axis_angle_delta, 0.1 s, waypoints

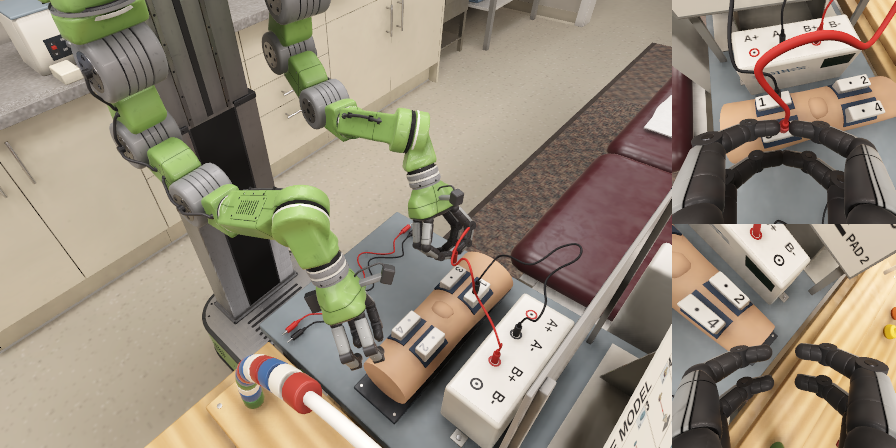R 616 -180 914, 50 0 -87, 63 -69 36, 22, tips 18 -19 131, 18 19 131, -18 19 131, -18 -19 131. L 584 84 892, 56 -15 -82, -26 -97 0, 7, tips 18 11 131, 18 -11 131, -18 -7 131, -18 4 131. Base. Camera 870 -447 1566, -54 47 -70, 71 70 -7

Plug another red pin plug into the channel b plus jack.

right position: -3.8 -1.4 -1.4; rotation: -0.48 -0.36 0.80 14.1; gripper: 2.2; thumb: 0.0 0.0 0.0; index: 0.0 -0.1 -0.1; middle: 0.0 -0.1 0.0; ring: 0.0 0.1 0.0
left position: 0.7 -0.5 -0.8; rotation: 0.80 -0.40 -0.44 0.9; gripper: 0.0; thumb: 0.0 -0.4 -0.2; index: 0.0 0.8 -0.5; middle: 0.0 0.8 -0.4; ring: 0.0 -0.8 -0.5
base: 0.0 0.0 0.0
